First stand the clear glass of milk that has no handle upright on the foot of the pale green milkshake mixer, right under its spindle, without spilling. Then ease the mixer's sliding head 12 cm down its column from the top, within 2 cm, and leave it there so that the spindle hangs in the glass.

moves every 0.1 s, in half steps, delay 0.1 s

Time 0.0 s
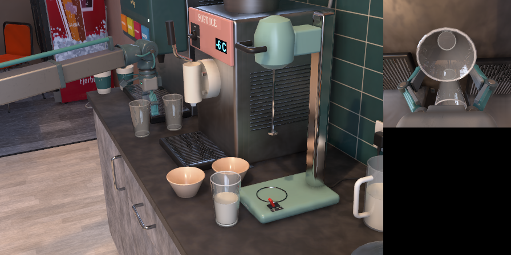C522 R454653664500600500464500593096e434597649

hold
R500492500
R500480500
R502454500
R502426502
R504404487502500498500
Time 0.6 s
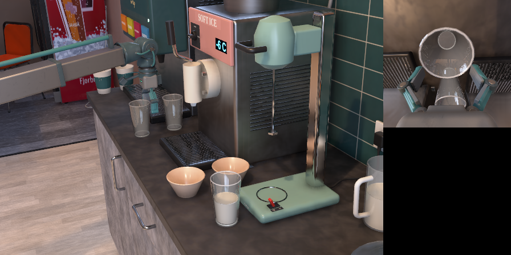C522 R454650664500600500464500593096e434595649

R506392464501500494500
R509412429504502487500
R511444394505504483500
R513478372506504477500
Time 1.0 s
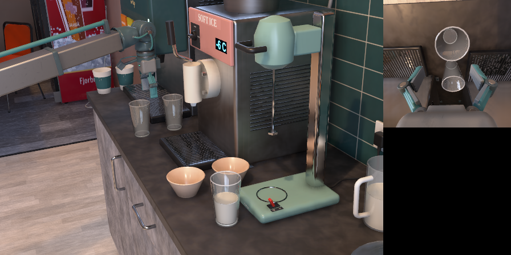C522 R455636661502600501464500593096e433581644

R513498359507504474500
R514506357507504472500
R516508357507504472500
R518508356507504472500
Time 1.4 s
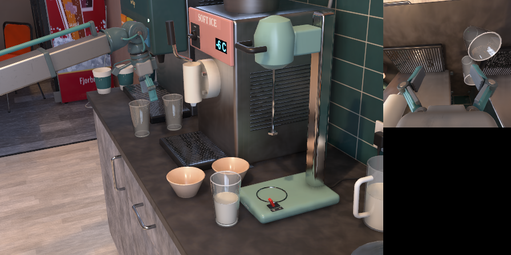C522 R457632637517598505466501594096e427580622

R521510358507504472500
R523510358507504470500
R525512357507506470500
R527514357507506472500
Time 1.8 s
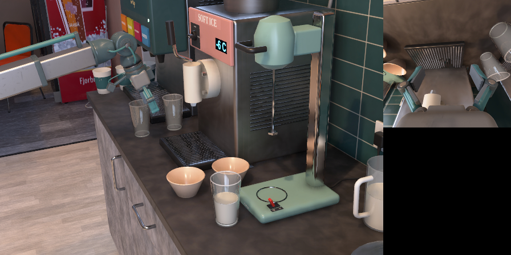C522 R461633614532594509469502595096e420583598

R529514358509506472500
R531516358507504472500
R531516360507504470500
R533518360507504470500
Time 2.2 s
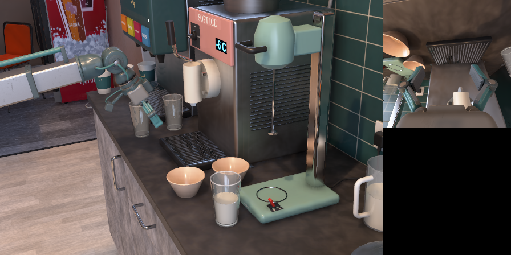C522 R466636590547587512472502596096e415589576

R536518361507506472500
R538520361507506472500
R540520363507506472500
R540524363507504470500
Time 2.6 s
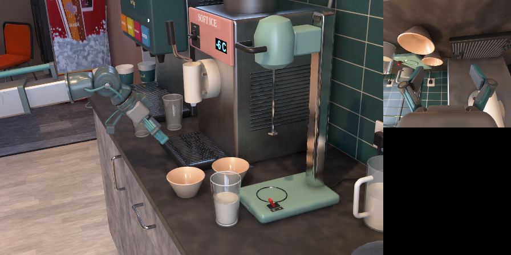C522 R472639567561578515474502597096e412596555

R542522364507504470500
R544526364507506472500
R546526365509506472500
R549528367507506472500
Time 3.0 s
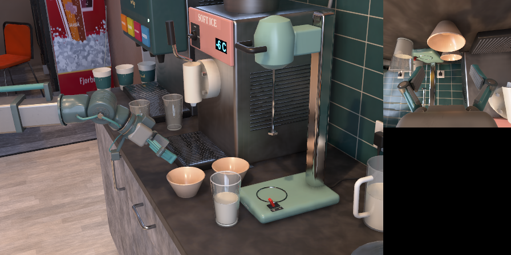C522 R478642547572568516476502597096e412605535

R551528367507504472500
R550528373506504479500
R548528383505504483500
R540522405
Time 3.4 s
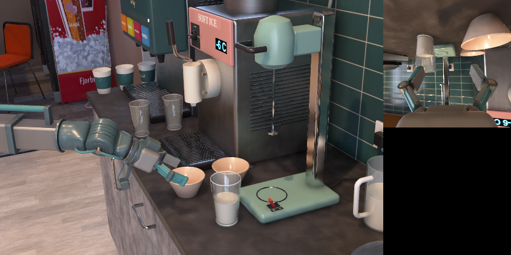C522 R486647526582555517479500598096e415615516

R528518432
R517510458
hold
R503502493
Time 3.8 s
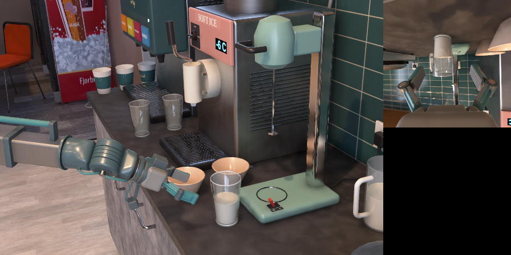C522 R492650510585550517480500598096e420620505

hold
hold
R511502496
R528506495
R557512500
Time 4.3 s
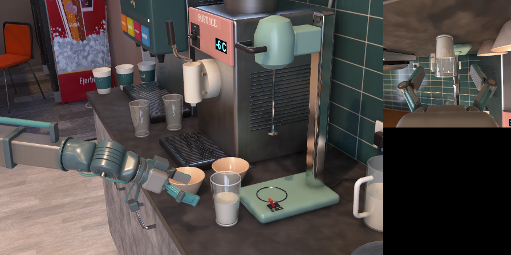C522 R493651509585550517481500598096e420620504

R581518508
R594520513
R590518516500500500487
R574514515
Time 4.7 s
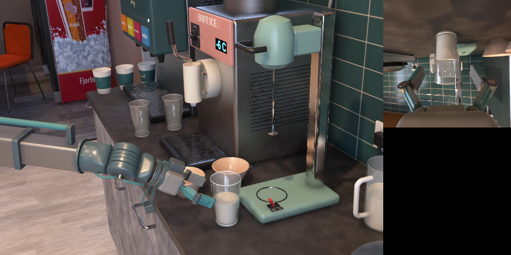C522 R502653509585550517481500598096e432622505

R555510510
R532506506
hold
hold
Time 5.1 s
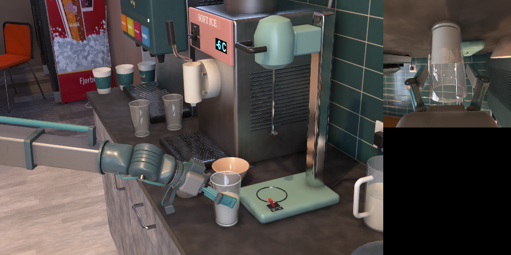C522 R515655511585550517481500598083e442624506

R500500500500500500460
R500500500500500500460
R500502500500500500460
R500500500500500500490
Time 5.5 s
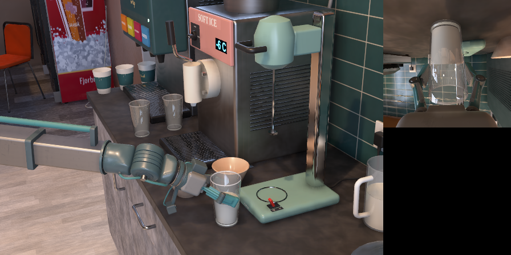C522 R515655511585550517481500598072e442624506

R500500500500500500490
R500502500500500500490
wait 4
R502490502
R505474503
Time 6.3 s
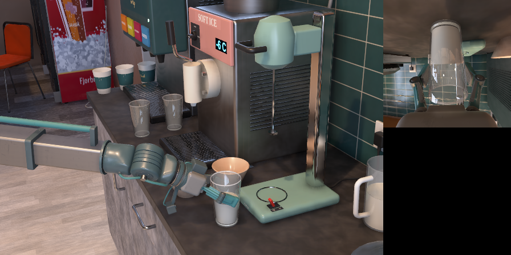C522 R515655511585550517481500598072e442624506

R512448508
R519428515
R547426532
R574442551500500498500
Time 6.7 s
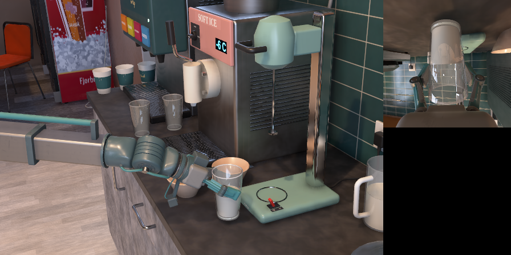C522 R516651512585551517481500598072e444619507

R601466565
R612486569
R608502559
R596510547
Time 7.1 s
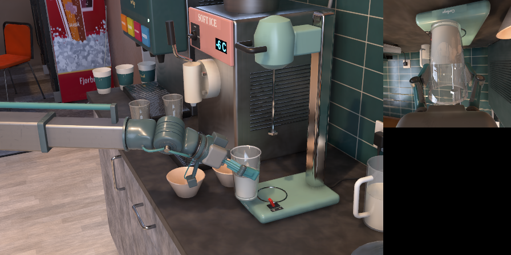C522 R531642522585550517481500598072e458613515

R573514531
R550512519
R526508509
R511502504
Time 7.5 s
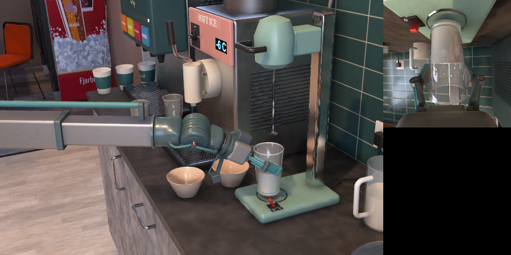C522 R544644528585550517481500598072e472615521

hold
hold
hold
R500504500
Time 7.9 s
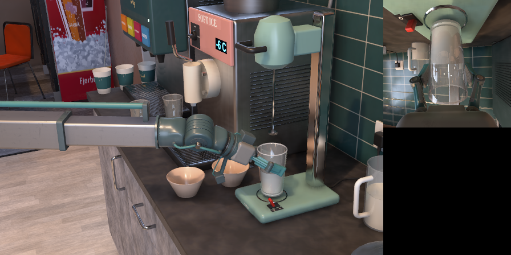C522 R547645529585550517481500598072e473615521

R500510500
R500514500
R500516502500500500524
hold
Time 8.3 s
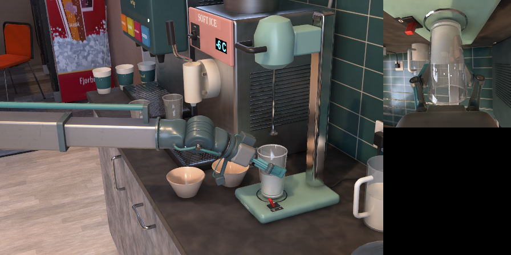C522 R547646529585550517481500598072e473617521

hold
hold
hold
hold
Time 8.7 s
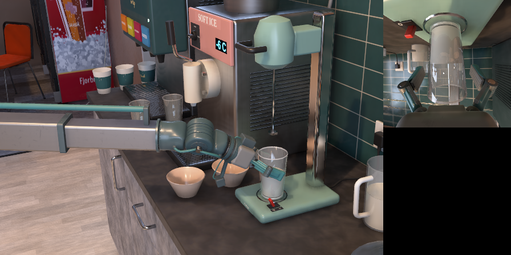C522 R547647529585550517481500598096e473618521

hold
hold
R489498496
R475492494
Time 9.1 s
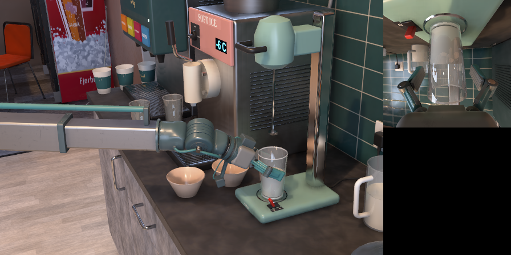C522 R547648529585550517481500598096e473618521

R449484489
R426476485
R401466482506502501500
R389456480514504501500
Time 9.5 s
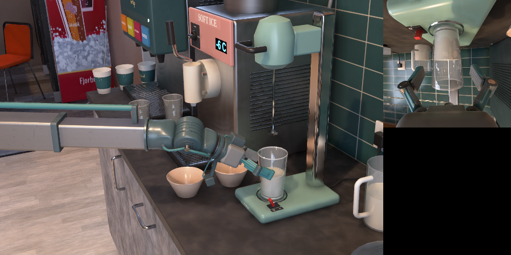C522 R538645527585550517481500598096e467616520

R390444477533508504500
R402432477548512505500
R423414480558516506500
R444400484564516507460
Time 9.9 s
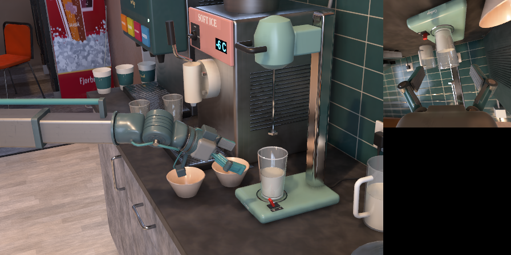C522 R521635523585548522486481597096e449609515

R465392488566518506460
R482386489566516506460
R492382491564518507461
R498380490564516507500
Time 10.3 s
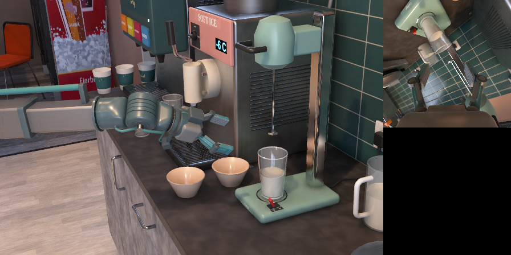C522 R515618521586542530497446584070e441597509

R498380490566518506500
R500380490566518504500
R498380490566518504500
R500380490566516504500
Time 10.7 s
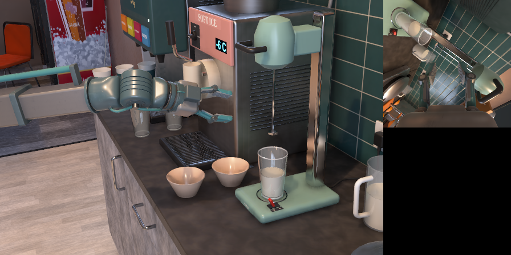C522 R514600520587534535506422562050e440584505

R498380490566516506500
R500382490564516507500
R499386492556516506500
R499396492545512504500
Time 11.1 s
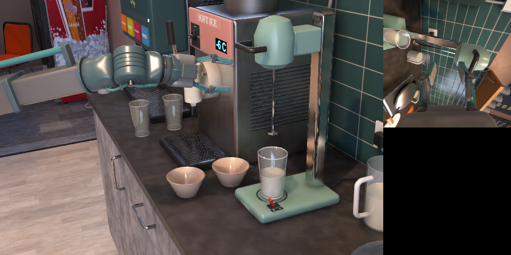C522 R514578518590523537514404524050e439572502

R499418494531508500500
R499442494
R499466496508502499500
hold
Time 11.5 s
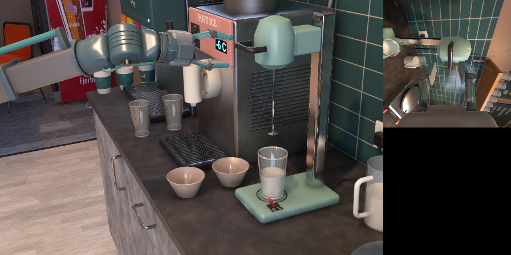C522 R514565517592518536516402507050e438562501

hold
hold
hold
R513502506
R526506509
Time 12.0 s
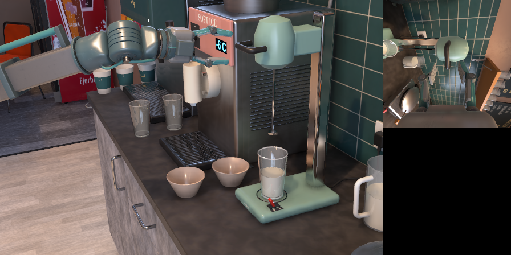C522 R514563517592517536516401506050e438561501

R548510518
R563512523500500500476
R561512523
R550508519
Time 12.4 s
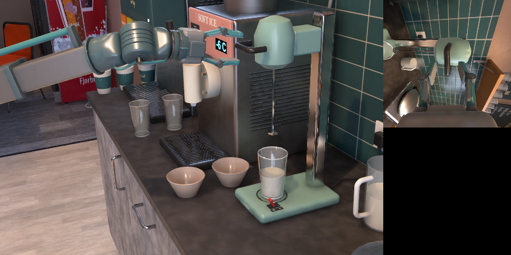C522 R522565520592517536516401506049e444562503

R528504511
R513502506
hold
R500500502498500500474
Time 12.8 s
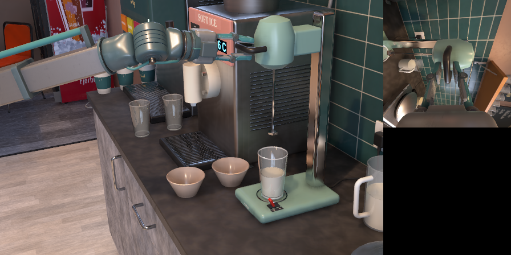C522 R527566522592517536516401506026e451562505

hold
hold
R500500500
hold
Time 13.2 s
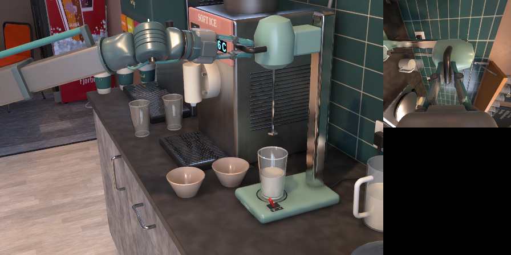C522 R527566522592517536516402507013e451562505

hold
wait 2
R500510500
R500520500
R500542500
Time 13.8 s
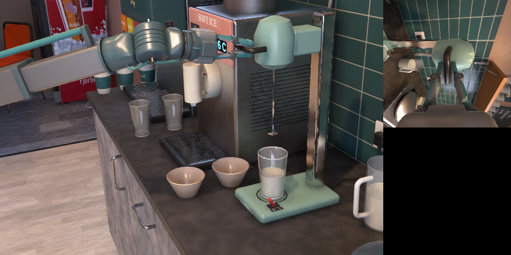C522 R527566522592517536516402507012e451562505

R500560500
R500578500
R500586500
R500592500
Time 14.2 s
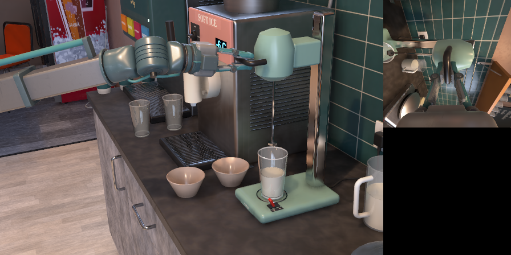C522 R527575522592517536516401507012e451569505

R500592500
R500588500500500502500
R500582500
R500566500
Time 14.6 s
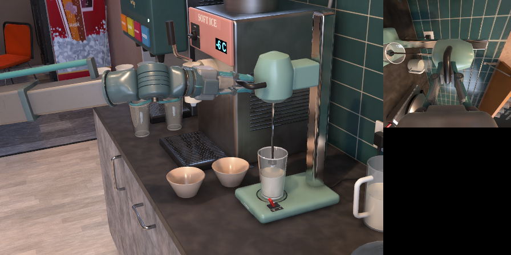C522 R527588522592517536516401507012e450581505

R500550500
R500532500
hold
hold
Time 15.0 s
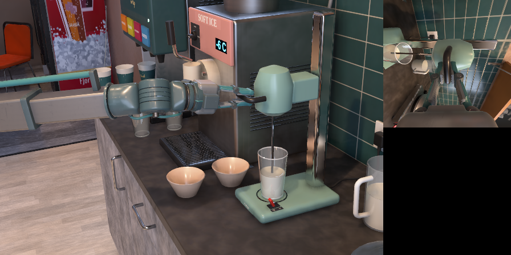C522 R527596522592517536516401507012e450589505

hold
hold
R500502500500500502540
R500500500500500502540
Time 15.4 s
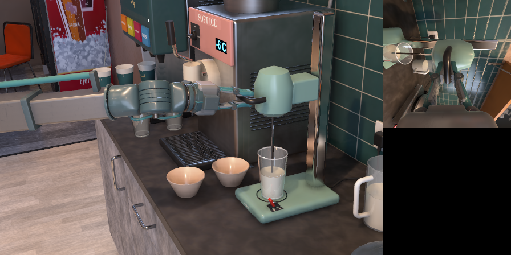C522 R527596522592517536516401507012e450589505

R500500500500500502540
R500498500500500500540
R500498500500500500540
R498500500500500500540
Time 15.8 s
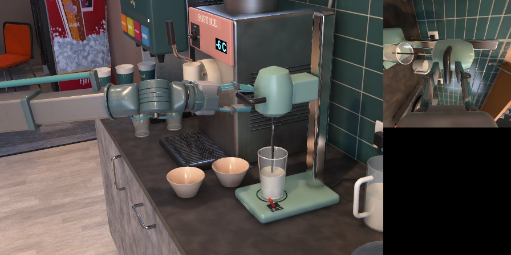C522 R527596522592517536516402507042e450589505

R489498496500500500540
R476496490500500500533
R452490480
R430486474
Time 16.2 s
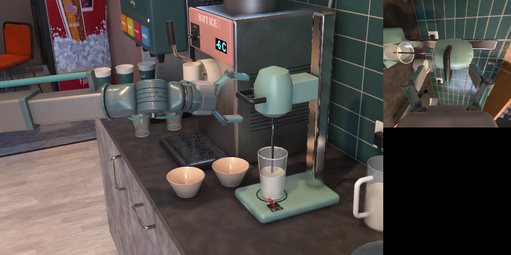C522 R524596521592517536516402507096e449589505

R415484469
R413484467
R428488471
R447492479
